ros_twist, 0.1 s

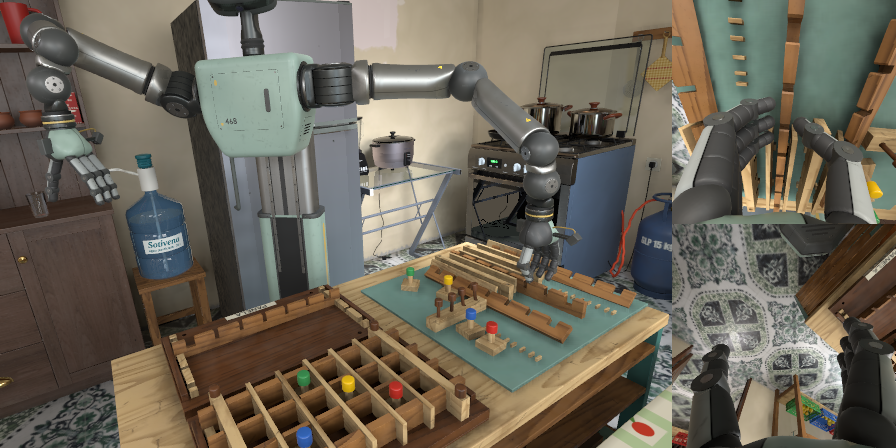R 484 -268 349, 0 0 -100, 0 100 0, 126, tips 0 -75 145, 23 74 147, 0 74 147, -23 74 147. L 207 748 71, -3 3 -100, 70 -71 -4, 21, tips 0 20 144, 23 -19 146, 0 -18 146, -23 -19 146. Base. Camera 1210 512 542, -92 -24 -32, -23 97 -6

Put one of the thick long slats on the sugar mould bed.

right_twist: {linear: {x: 0.000, y: 0.000, z: 0.000}, angular: {x: 0.00, y: 0.00, z: 0.00}}
right_gripper: {position: 0.126}
right_thumb: {thumb_x: 0.000, thumb_y: 0.000, thumb_z: 0.000}
right_index: {index_x: 0.000, index_y: 0.000, index_z: 0.000}
right_middle: {middle_x: 0.000, middle_y: 0.000, middle_z: 0.000}
right_ring: {ring_x: 0.000, ring_y: 0.000, ring_z: 0.000}
left_twist: {linear: {x: 0.001, y: -0.001, z: -0.027}, angular: {x: 0.00, y: 0.00, z: 0.00}}
left_gripper: {position: 0.022}
left_thumb: {thumb_x: 0.000, thumb_y: 0.000, thumb_z: 0.000}
left_index: {index_x: 0.000, index_y: 0.000, index_z: 0.000}
left_middle: {middle_x: 0.000, middle_y: 0.000, middle_z: 0.000}
left_ring: {ring_x: 0.000, ring_y: 0.000, ring_z: 0.000}
cmd_vel: {linear: {x: 0.000, y: 0.000}, angular: {z: 0.00}}
